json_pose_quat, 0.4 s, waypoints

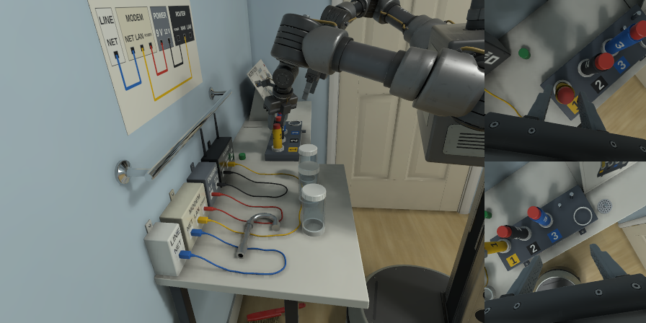R 517 -301 197, 32 -3 -95, -9 -100 0, 81. L 588 -88 138, 27 -23 -93, -65 -76 0, 43. Camera 239 904 528, 41 -79 -45, -91 -41 -10
{"right": {"position": [0.517, -0.301, 0.197], "rotation": [0.009, 0.985, -0.046, 0.165], "gripper": 0.081}, "left": {"position": [0.588, -0.088, 0.138], "rotation": [0.064, 0.922, -0.340, 0.171], "gripper": 0.043}}

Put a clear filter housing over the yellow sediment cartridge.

{"right": {"position": [0.518, -0.301, 0.197], "rotation": [0.009, 0.985, -0.046, 0.164]}, "left": {"position": [0.585, -0.069, 0.188], "rotation": [0.057, 0.933, -0.311, 0.171]}}
